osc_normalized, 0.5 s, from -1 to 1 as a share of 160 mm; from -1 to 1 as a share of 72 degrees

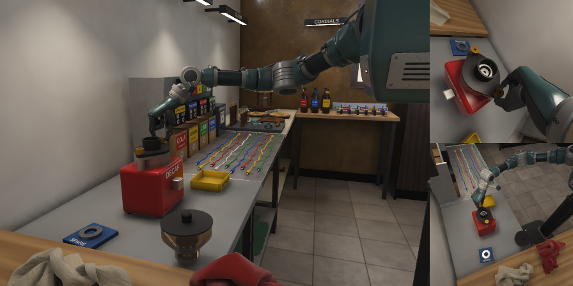R 678 -204 936, 0 0 -100, 84 54 0, 9, tips 15 30 124, 15 64 125, 7 44 64, -10 41 57, -22 41 52. Base. Camera 183 679 1167, 32 -92 -25, -94 -33 -1

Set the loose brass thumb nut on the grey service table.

[0.002, 0.002, 0.015, 0.003, -0.003, 0.062, 1.00, 0.000, 0.000, 0.000, 0.000, 0.000, 0.000, 0.000, 0.000, 0.000, -0.001, 0.007, -0.007, 0.000, 0.000, 0.000, 0.000, 0.000, 0.000]
